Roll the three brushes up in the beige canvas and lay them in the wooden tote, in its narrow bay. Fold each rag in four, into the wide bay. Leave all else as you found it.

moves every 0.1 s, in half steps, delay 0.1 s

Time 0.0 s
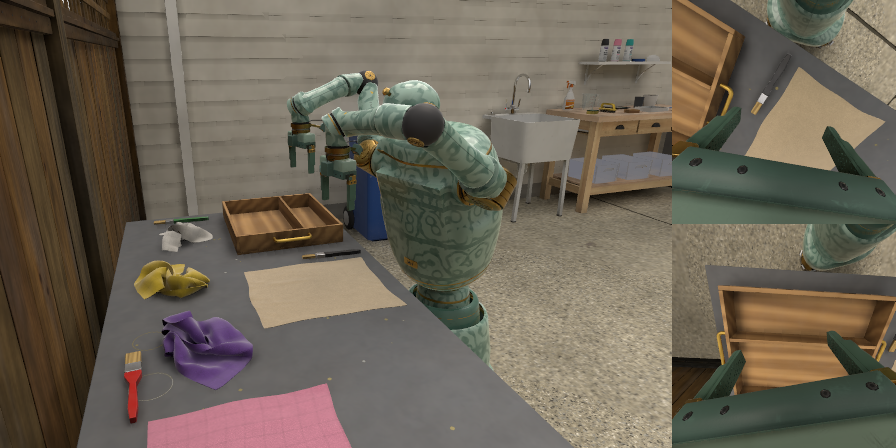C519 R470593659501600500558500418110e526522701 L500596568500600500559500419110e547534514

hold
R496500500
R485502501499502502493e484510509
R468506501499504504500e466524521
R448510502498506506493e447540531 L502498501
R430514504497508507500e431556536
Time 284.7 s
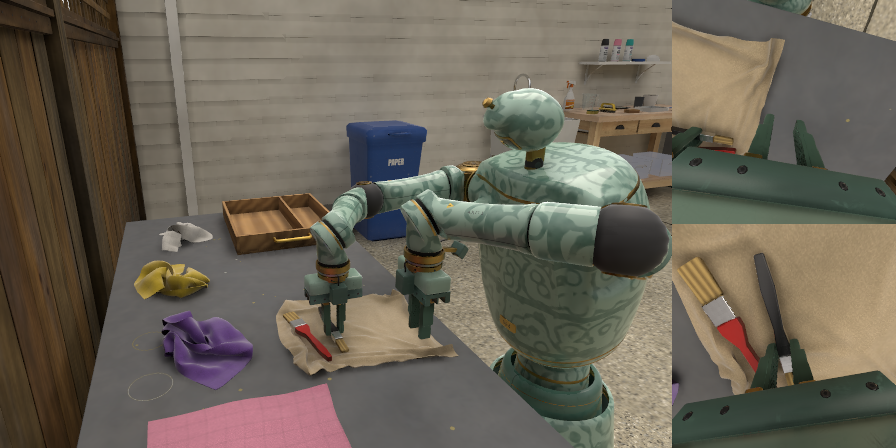C519 R499636468500600500595500532017e518584538 L537617437500600500533500405027e590553388

R505504504
R503506503
hold
R502502501
hold
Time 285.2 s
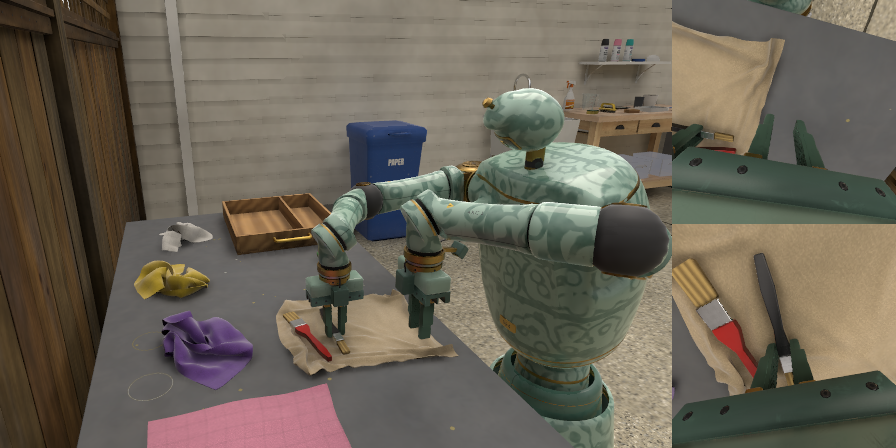C519 R499637469500600500595500531017e518585539 L537617437500600500533500405027e590553388

R500500500
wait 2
R502498501
R502496501502502501510
R501490503501502503508
R501482503499500502500
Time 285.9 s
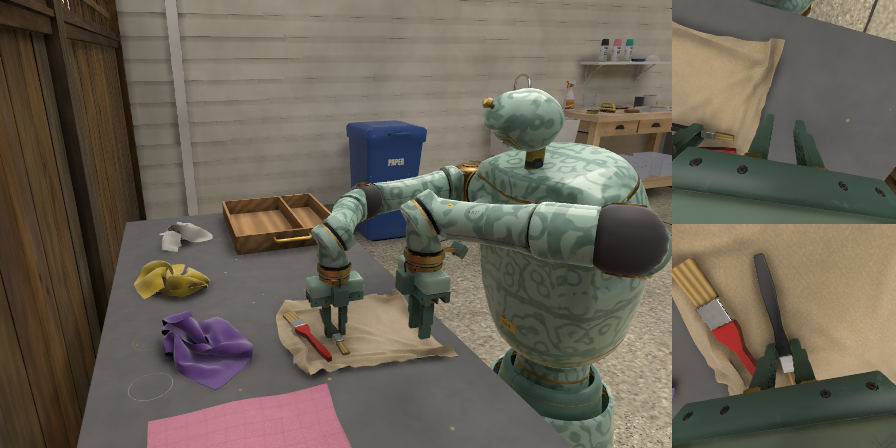C519 R499637469500600501595500531027e518584538 L537617437500600500533500405027e590553388

R496474499500498500500
R488470493500494500500
R475478486500488500500
R463488484500484500500
R458494480500482500500
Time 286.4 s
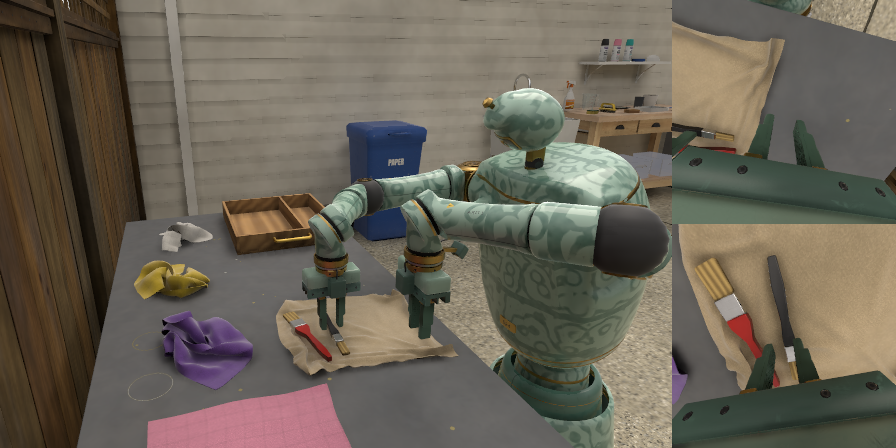C519 R495632467500600500593500537025e519582534 L537617437500600500533500405027e590553388

R458498482499480502503
R467500485499484502500
R480500490499490502500
R491500495
hold
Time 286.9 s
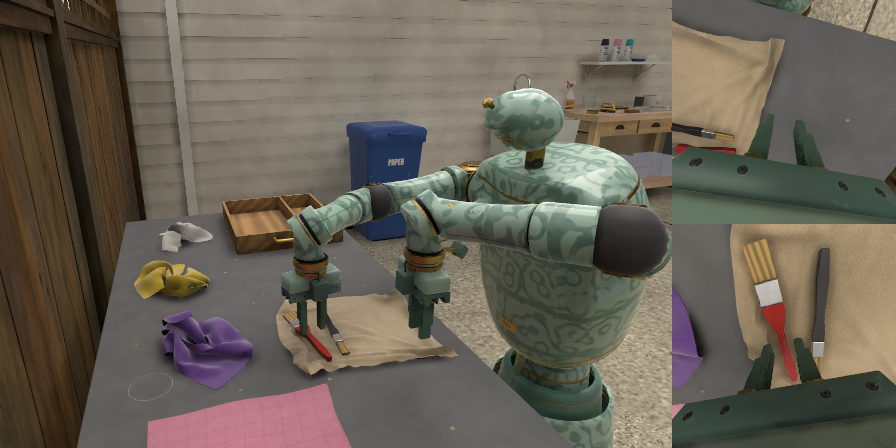C519 R487631463500600500588500548028e523582525 L537617437500600500533500405027e590553388

hold
hold
R499504502500500500497
R501508503500500500494
R502514505
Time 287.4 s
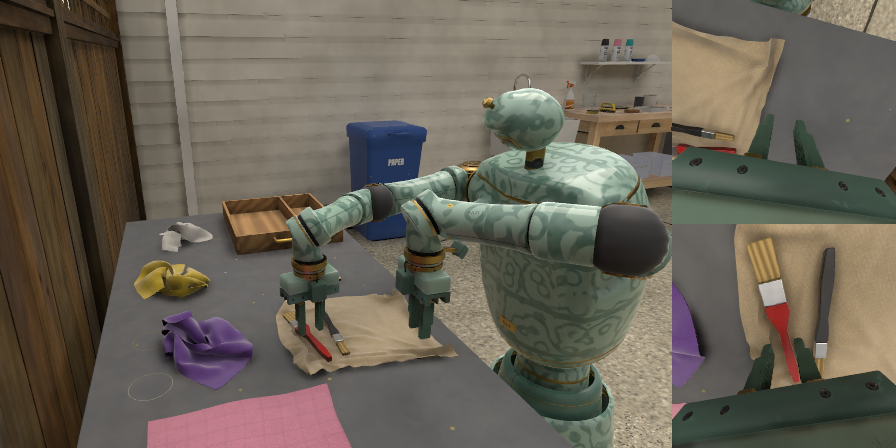C519 R487632463500600500588500548022e523582525 L537617437500600500533500405027e590553388

R502518505500498500500
R500518504
R499516502
R499510502
R502510501
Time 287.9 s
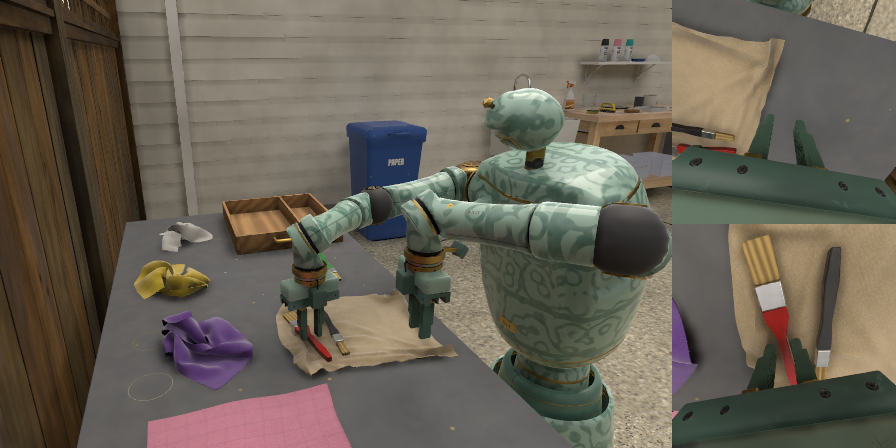C519 R487636464499600500587500549022e523584526 L538617437500600500533500405027e590553388

R502512501
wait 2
R499512502501500498495
hold
R502510501500500500495
R502510501
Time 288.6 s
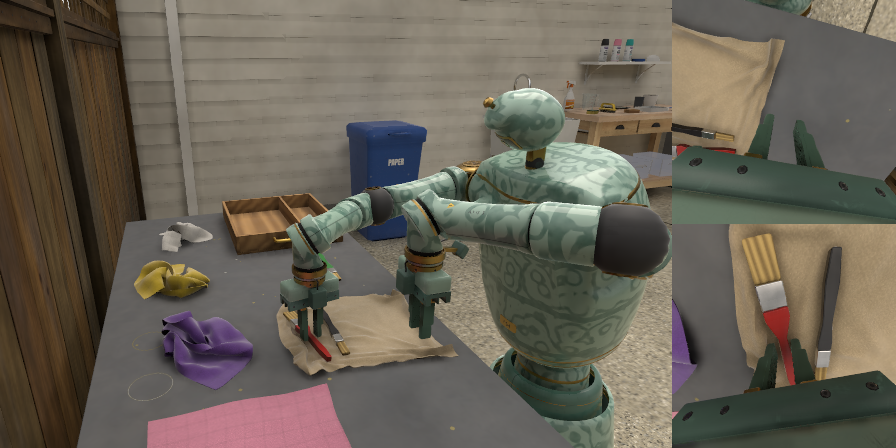C519 R487636464500600500587500549020e523585526 L538617437500600500533500405027e590553388

R502512501500500500495
hold
R502510501501502498495
hold
R501512503500500500497
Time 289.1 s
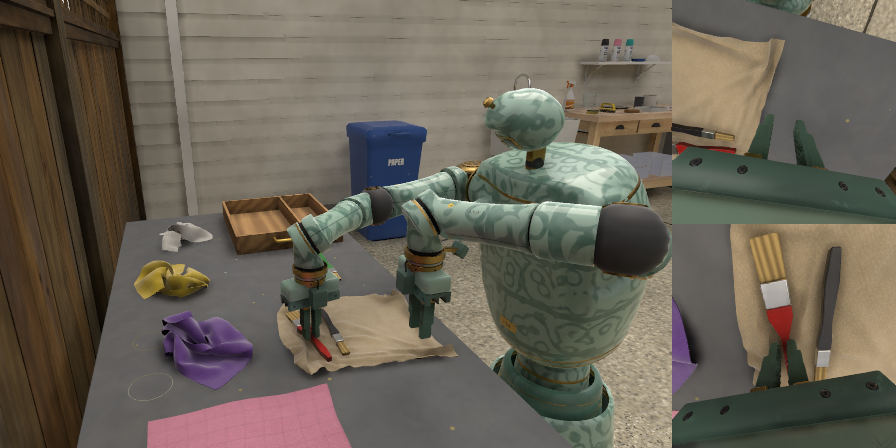C519 R487636464500600500587500549009e523584526 L538617437500600500533500405027e590553388

hold
R499512502500500500497
hold
R500510500
hold
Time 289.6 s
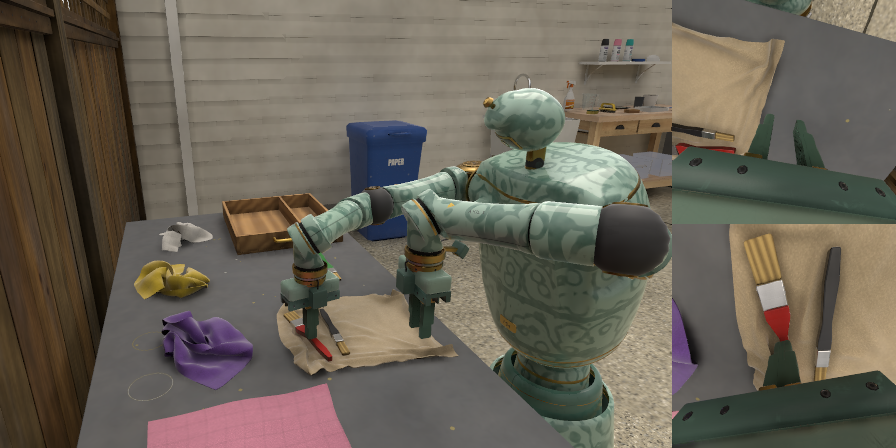C519 R487636464499600500587501549000e523585526 L538617437500600500533500405027e590553388

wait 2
R504510501499500497500
R506508502499500497513
R506506502
R504504501501500498519
hold
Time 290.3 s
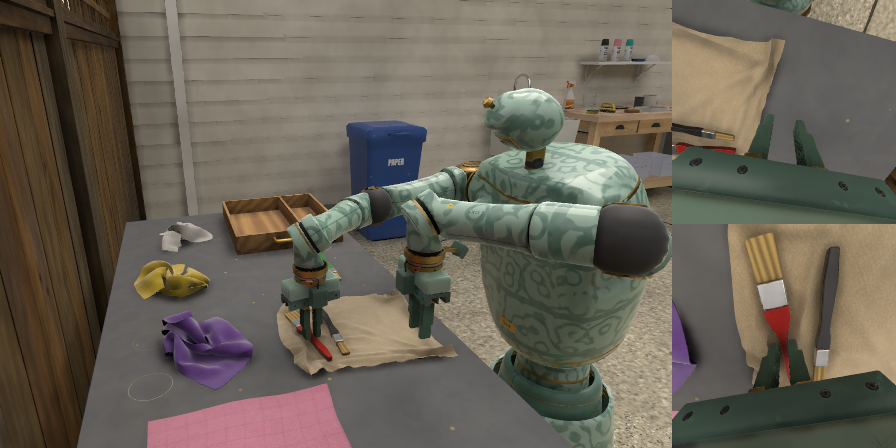C519 R487636464500600500587500549013e522585527 L537617437500600500533500405027e590553388

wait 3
R500506500
R499508502
R500500500
hold
R500500500
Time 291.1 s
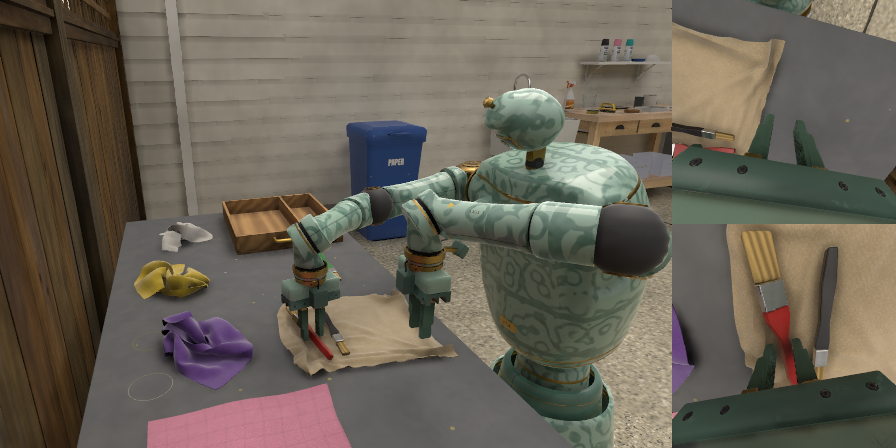C519 R487636464501600500587499549023e523585527 L538617437500600500533500405027e590553388

hold
hold
hold
R501500503500500500505
R501500503500500500509
R501498503
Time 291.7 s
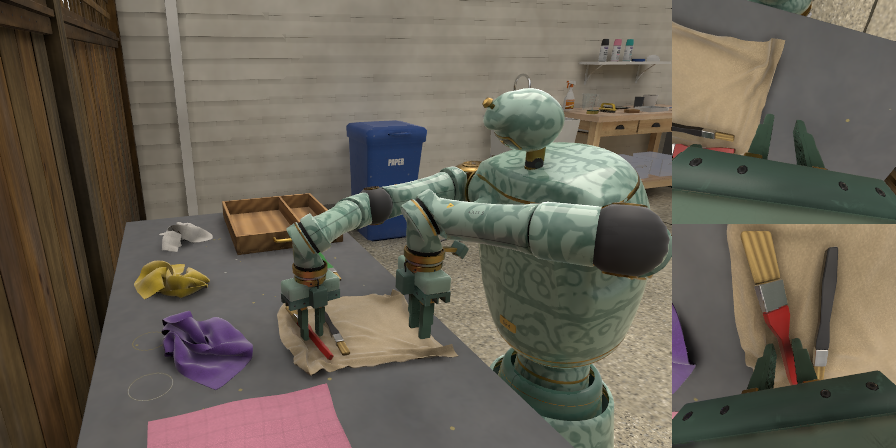C519 R487636464501600500587499549032e522585527 L537617437500600500533500405027e590553388

R504496501
hold
hold
hold
R500500500
R500502500
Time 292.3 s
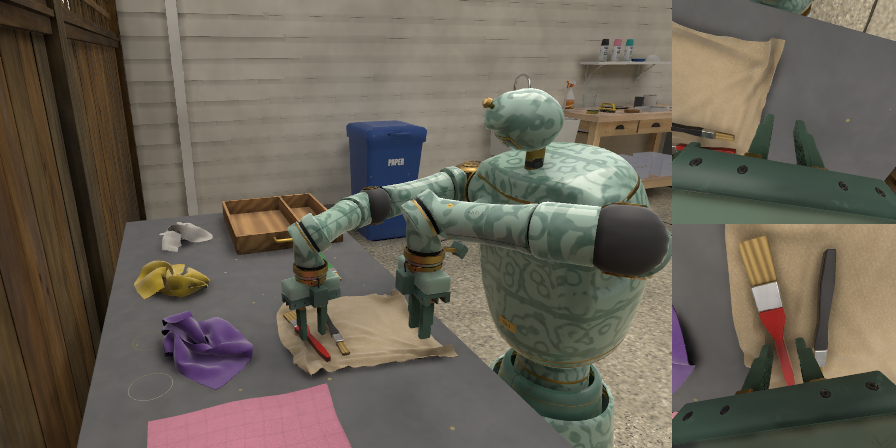C519 R488635464501600500587499549032e522585528 L537617437500600500533500405027e590553388

R502504501
R502504501
R500498500
R500498500
R502498501
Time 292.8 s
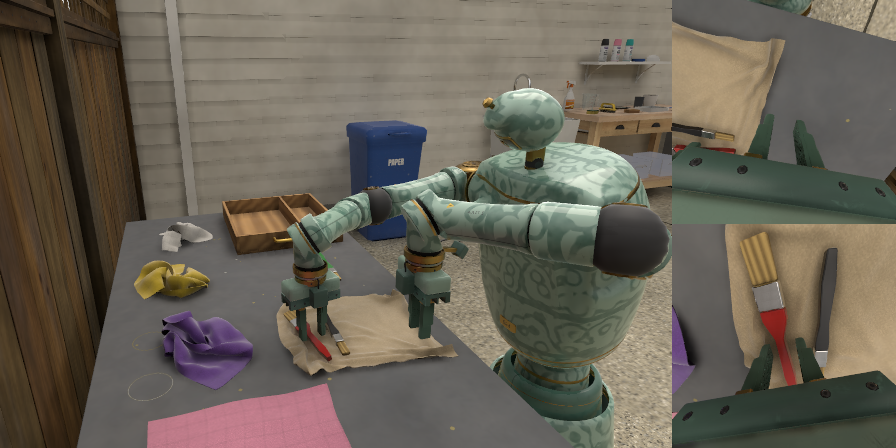C519 R487636464501600500587500549032e522585527 L537617437500600500533500405027e590553388

hold
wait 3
R502500501
R502502501
R502504501
R500504500
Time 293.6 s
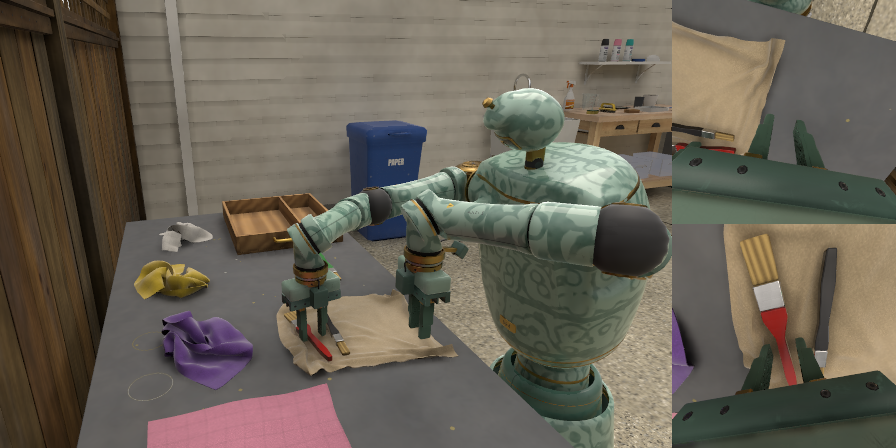C519 R488636464501600500587499549032e522585528 L537617437500600500533500405027e590553388

R500504500
R502504501
R502504501
hold
R502500501
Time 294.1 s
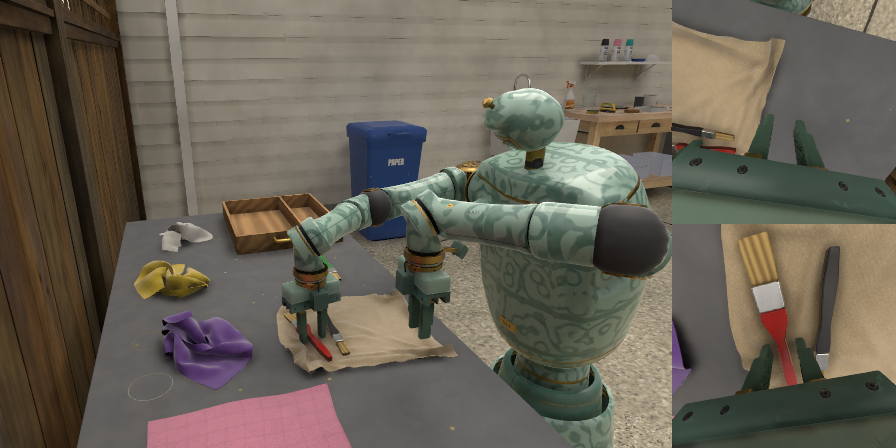C519 R488637464501600500587499549032e522586528 L537617437500600500533500405027e590553388

R502500501
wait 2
R500498500499500502495
hold
R502500501500500500495
R502500501
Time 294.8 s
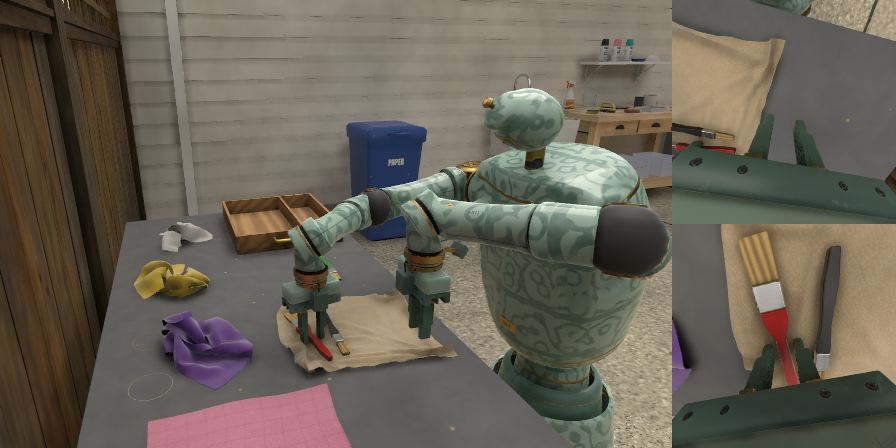C519 R487638464500600500587500549027e522586528 L537617437500600500533500405027e590553388

R502498501500500500495
hold
R500500500500500500495
hold
hold
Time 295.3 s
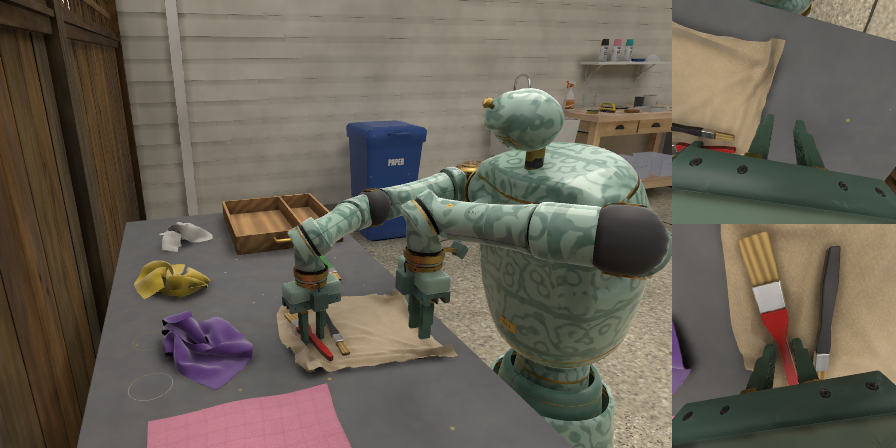C519 R488638464500600500587500549024e522586528 L537617437500600500533500405027e590553388

hold
R501496503
R501492503
R501486503
R502482501500502500500
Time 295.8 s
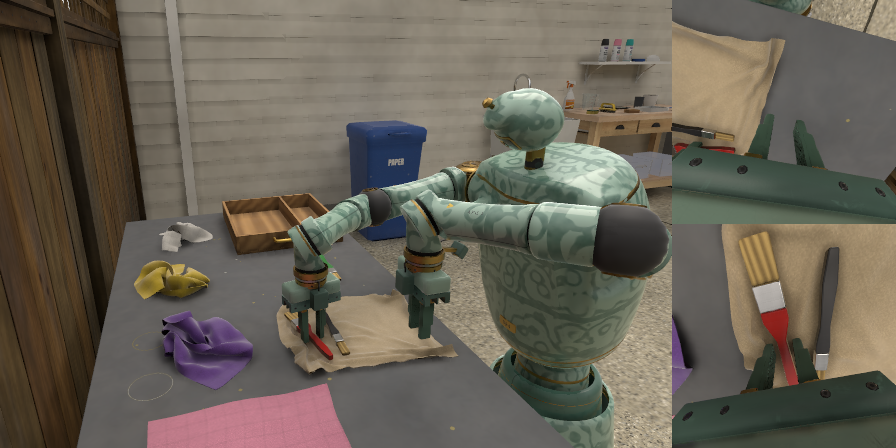C519 R488636464500600500587500549024e522585528 L537617437500600500533500405027e590553388

R505486504500508500500
R510492508500514500500
R513498511500518500500
R515500510500520500500
R514504508500514500500
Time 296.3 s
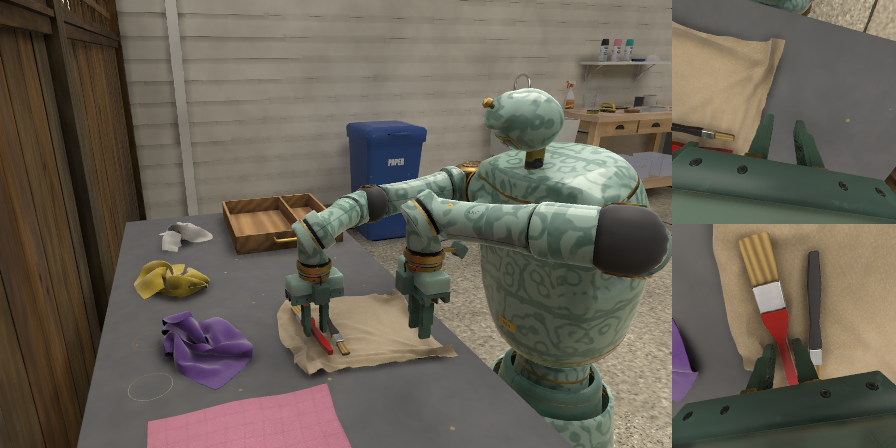C519 R489635466500600500592500539024e520584531 L537617437500600500533500405027e590553388

R512506507
R509508505
R505508504
R504506501
R504504501
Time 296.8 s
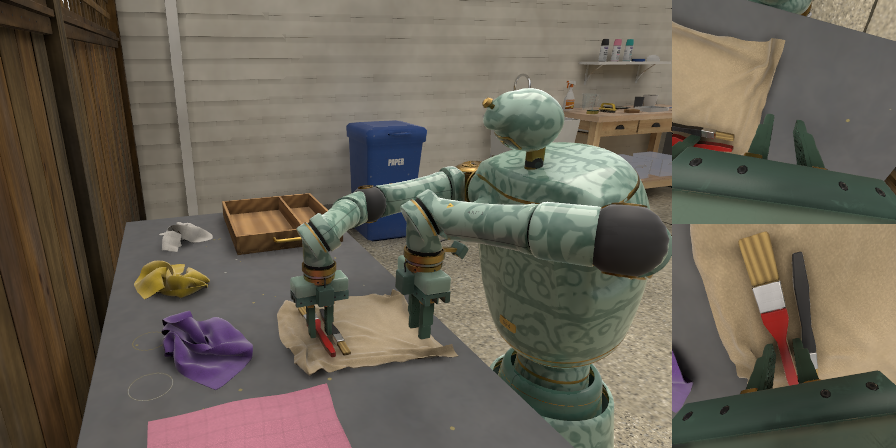C519 R491637467500600500594500535024e519586534 L537617437500600500533500405027e590553388

R502502501
hold
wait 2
R500498500500502500500
R500496500500502500510
R500488500500502500503
